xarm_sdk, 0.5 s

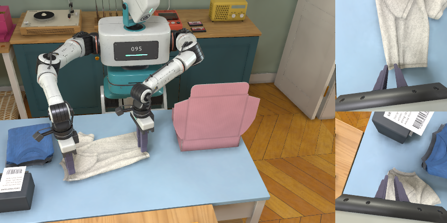R 635 -293 821, 4 1 -100, -96 -29 -4, 22. L 550 -16 820, 4 1 -100, -96 -29 -4, 22. Base. Camera 1535 -118 1788, -77 15 -62, 16 99 4
right.set_servo_cartesian([634.8, -293.4, 821.1, -177.8, -0.1, -73.0])
right.set_gripper_position(145)
left.set_servo_cartesian([550.3, -16.0, 820.2, -177.8, -0.1, -73.3])
left.set_gripper_position(146)
base.move(0.0, 0.0, 0.0)

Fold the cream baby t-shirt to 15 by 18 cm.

right.set_servo_cartesian([590.5, -285.6, 878.0, -177.3, 0.0, -73.7])
right.set_gripper_position(273)
left.set_servo_cartesian([519.7, -19.2, 877.8, -177.3, -0.2, -73.8])
left.set_gripper_position(274)
